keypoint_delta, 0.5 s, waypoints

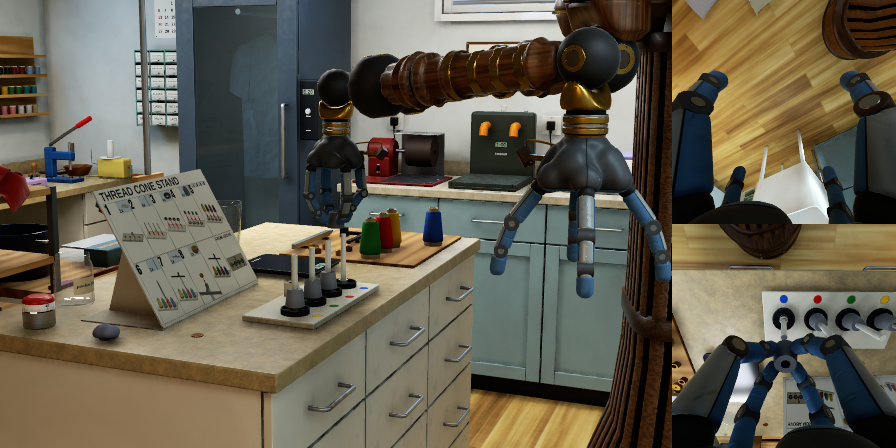R -1 340 2073, 0 100 0, -93 -1 -38, 29, tips 0 -24 179, 27 0 179, 1 24 179, -21 0 179. L 335 279 1265, 0 100 0, 18 0 98, 195, tips 0 110 179, 110 0 179, 0 -110 179, -110 0 179. Base. Camera 1376, 0 17 99, 100 0 0

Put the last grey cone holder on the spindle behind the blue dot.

R516517495490500496517500507t500513493i481499490m502481490r516499492 L500500500500500500500500500 B500500500
